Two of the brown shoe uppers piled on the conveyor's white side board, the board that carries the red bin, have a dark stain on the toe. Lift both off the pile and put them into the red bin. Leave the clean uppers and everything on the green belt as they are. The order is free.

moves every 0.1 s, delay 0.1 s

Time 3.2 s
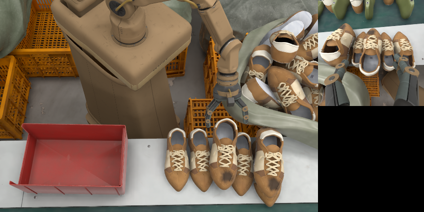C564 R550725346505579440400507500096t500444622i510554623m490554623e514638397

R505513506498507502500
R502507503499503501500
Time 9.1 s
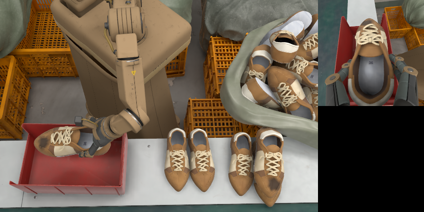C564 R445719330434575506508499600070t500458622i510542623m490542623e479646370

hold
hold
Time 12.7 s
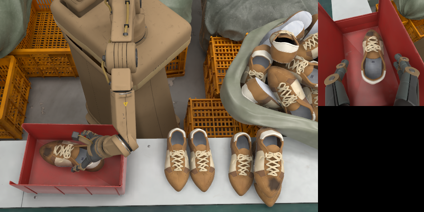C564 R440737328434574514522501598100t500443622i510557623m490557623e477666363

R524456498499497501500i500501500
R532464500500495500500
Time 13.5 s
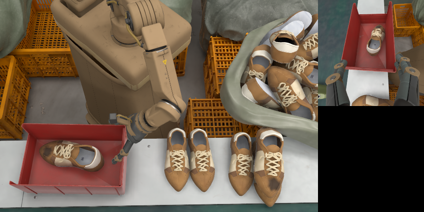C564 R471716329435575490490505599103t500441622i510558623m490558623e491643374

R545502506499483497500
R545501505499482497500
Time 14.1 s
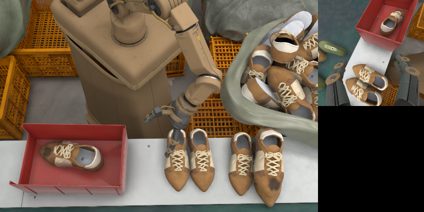C564 R504716332449578463451509586103t500441622i510558623m490558623e505640385

R545502505498482497500
R545502505498482497500
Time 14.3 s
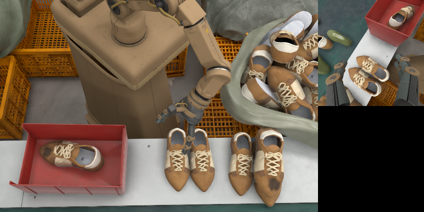C564 R511717333454578457443511581103t500441622i510558623m490558623e507640387

R545502505498482497500
R545502504498482497500
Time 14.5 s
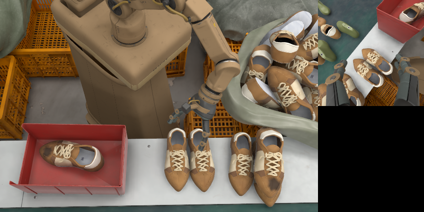C564 R521717334462578450432513573103t500441622i510558623m490558623e510640389

R545501504499481498500
R545501504499481498500
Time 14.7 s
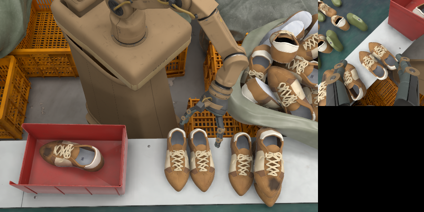C564 R531717335470578444424515563103t500441622i510558623m490558623e513641391

R545502504498482497500
R545502504498482497500
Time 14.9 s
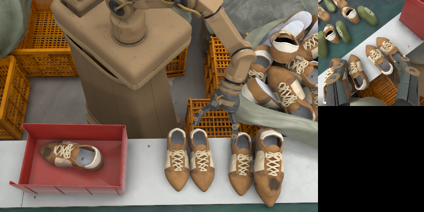C564 R541717336479577440416517551103t500441622i510558623m490558623e515643393

R545502504498481497500
R545503504498481497500
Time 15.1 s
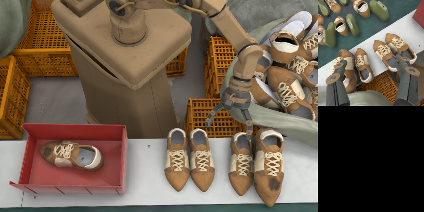C564 R551717337488577437410519540103t500441622i510558623m490558623e518645395

R545505504498481497500
R545508504498482497500
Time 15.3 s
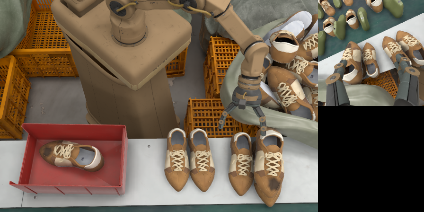C564 R561718338498576435406521527103t500441622i510558623m490558623e520647396

R543511504498482497500
R541514503498482497500
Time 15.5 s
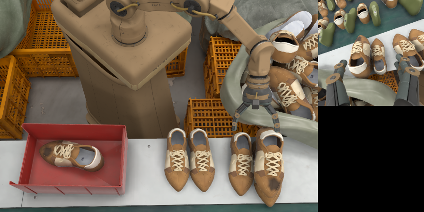C564 R573720340510574434403523511103t500441622i510558623m490558623e524653397

R535514503499484497500
R527513502499487497500
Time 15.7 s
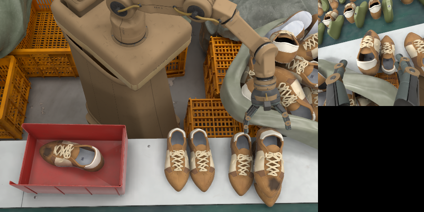C564 R579723340518574435403524501103t500441622i510558623m490558623e525656397

R516509500499492498500
R507505499
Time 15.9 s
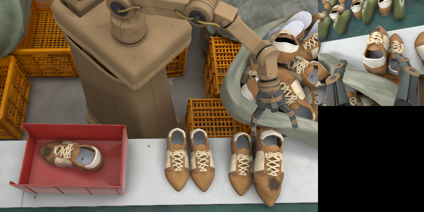C564 R585725341524573436404526493103t500441622i510558623m490558623e527660397

R502501499
R500500499500499500500
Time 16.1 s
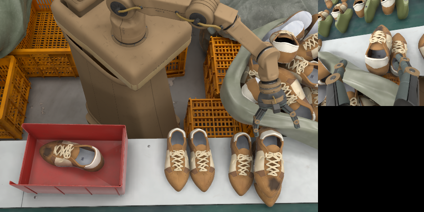C564 R586726341525573436404526492103t500441622i510558623m490558623e527662397

hold
hold
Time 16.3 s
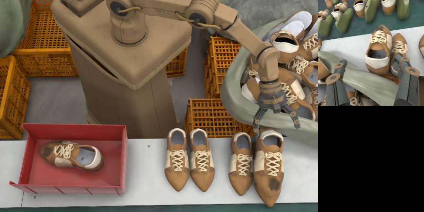C564 R586726341525573436404526491103t500441622i510558623m490558623e527662397

R499513494t500503500i500496500m500497500
R499525488t500505500i500494500m500495500
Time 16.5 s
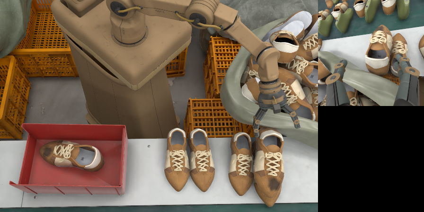C564 R586726340525572436404526491103t500441622i510558623m490558623e527662397

R499530486t500505500m500495500
R498529487t500504500i500495500m500495500
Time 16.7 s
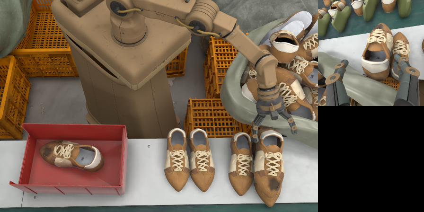C564 R586733338525573436404526491096t500444623i510554623m490555623e527668395

R498523489i500495500m500495500
R499516492t500502500i500495500m500495500
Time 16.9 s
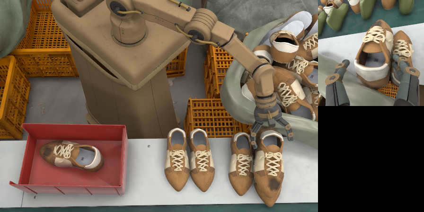C564 R585739335525573436404526491091t500446623i510551623m490552623e527675394

R499509495t500502500i500494500m500495500
R499503498500500499500t500503500i500494500m500495500
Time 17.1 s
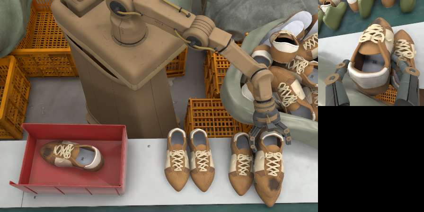C564 R585742333525573436404526491086t500448623i510548623m490549623e526682393

Rt500503499i500494500m500495500
Rt500504499i500500501m500495500
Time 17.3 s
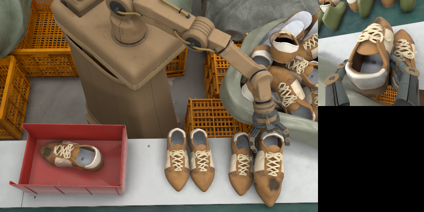C564 R585742333526572436404526491081t500450623i510545623m490546623e526682393

Rt500504499i500502500m500495500
Rt500503501i500495501m500497501
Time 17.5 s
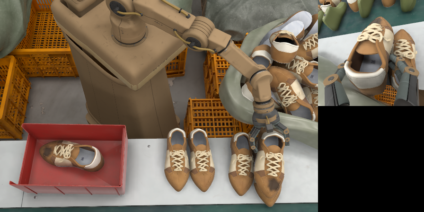C564 R585742333526572436404526491080t500451622i510545623m490545623e526682393

Rt500512502i500487500m500489501
Rt500521500i500480499m500482500
Rt500525499i500479499m500479499
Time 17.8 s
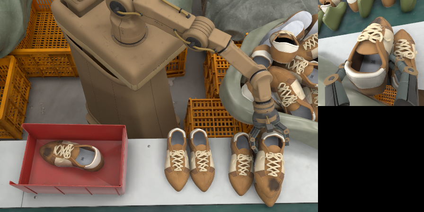C564 R585742333526572436404526491077t500453623i510543623m490544623e526682393

Rt500525498i500479498m500478498
Ri500478498m500477498
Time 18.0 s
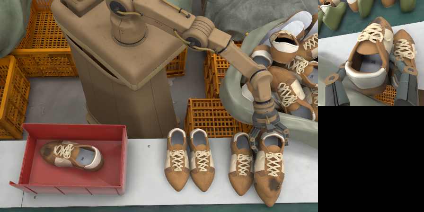C564 R585742333526572436404526491075t500454622i510543623m490544623e526682393

hold
R500498499
R499489498
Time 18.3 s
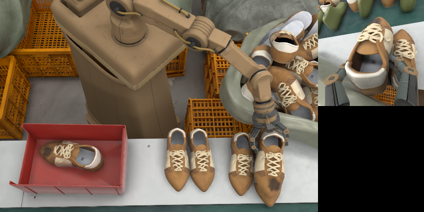C564 R585742333526572436404526491075t500454622i510543623m490544623e526682393

R497477497
R493464497
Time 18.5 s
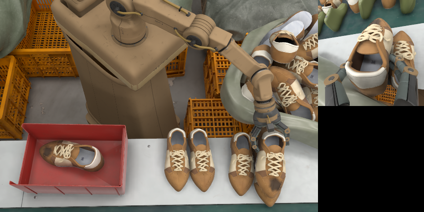C564 R585739333526572436404526491075t500454622i510543623m490544623e527679392

R488455497
R478455495500502501500
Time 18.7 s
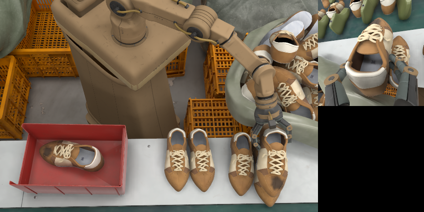C564 R583730332526572436404526491075t500454622i510543623m490544623e526670392

R467461494500505501500
R457473494501510501500
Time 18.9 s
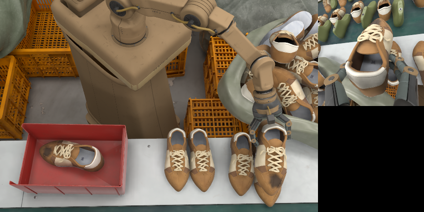C564 R578721331524573436404526493075t500454622i510543623m490544623e524659392

R450485494501514502500
R447493494501516503500
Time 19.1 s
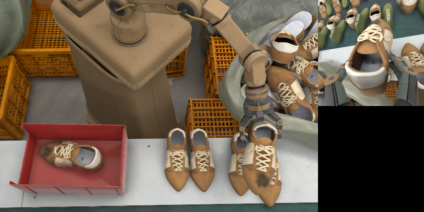C564 R568716330519573435403526501075t500454622i510543623m490544623e519649392

R446498494501516503500
R446500494501516503500
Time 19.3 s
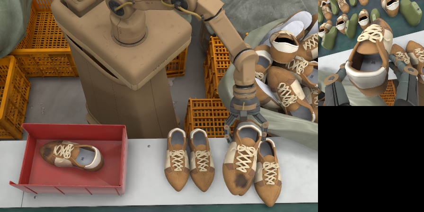C564 R556715330510574434404524513075t500454622i510543623m490544623e515644392

R446501494501516503500
R446501494501516503500
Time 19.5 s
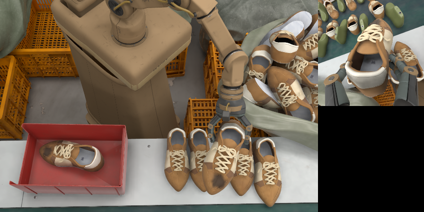C564 R545715329501575434405522524075t500454622i510543623m490544623e512640392

R446500493501516503500
R446500493501516503500
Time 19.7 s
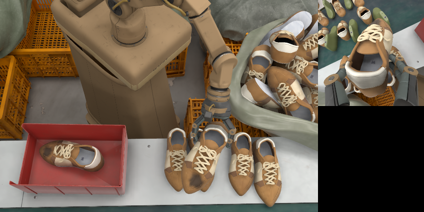C564 R533715328492575435408521535075t500454622i510543623m490544623e508637391

R446500493501517503500
R446501494501517503500
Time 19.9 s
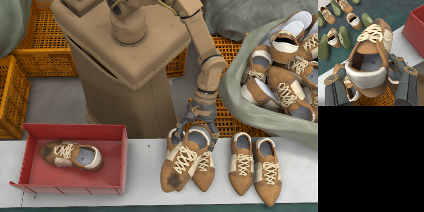C564 R521715326483576437413519545075t500454622i510543623m490544623e505635390

R445501494501516503500
R445500493501516504500
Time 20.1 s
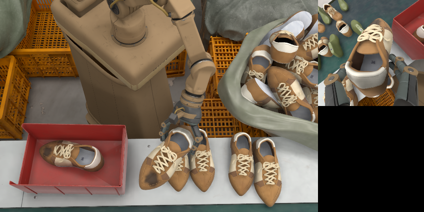C564 R509715326475576440419517556075t500454622i510543623m490544623e501634389

R446500493501516504500
R447501493501516503500
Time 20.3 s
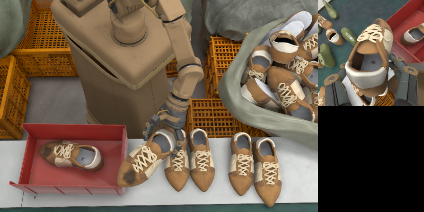C564 R497715324466576444425515565075t500454622i510543623m490544623e497633387

R446500493500516503500
R446500493501516503500
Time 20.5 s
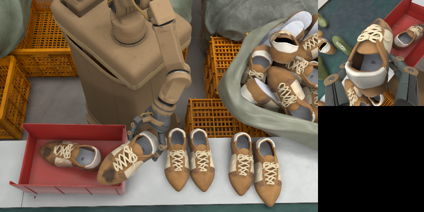C564 R486715323459576449433513573075t500454622i510543623m490544623e494633385

R446501493501516503500
R446501493501516503500
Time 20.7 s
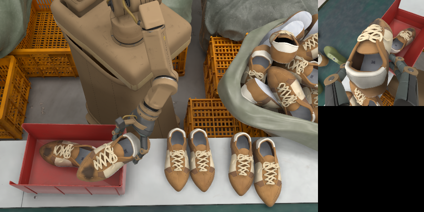C564 R474715322452575455442512581075t500454622i510543623m490544623e490633383

R446501492501516503500
R448503493501516503500
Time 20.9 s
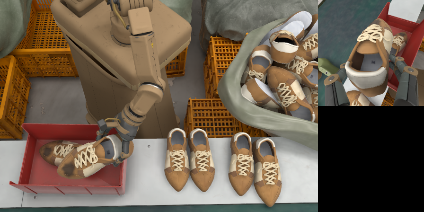C564 R462715321446575461452510587075t500454622i510543623m490544623e485634380

R452506493501515503500
R459508494500512503500
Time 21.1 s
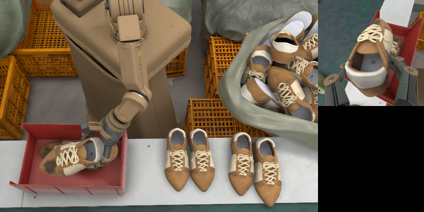C564 R451716320441574469462509592075t500454622i510543623m490544623e481636377

R468508495500510503500
R482505497
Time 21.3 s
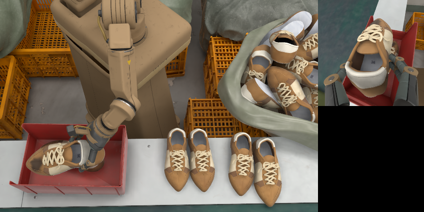C564 R442718320437574474470508595075t500454622i510543623m490544623e478639374

R494502498500502501500
hold
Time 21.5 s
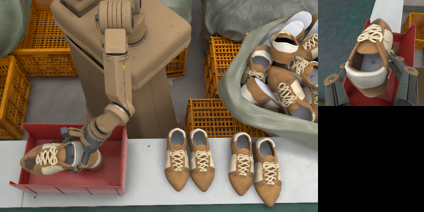C564 R439718319436573476473507596075t500454622i510543623m490544623e476642373

hold
R499510499505497497500
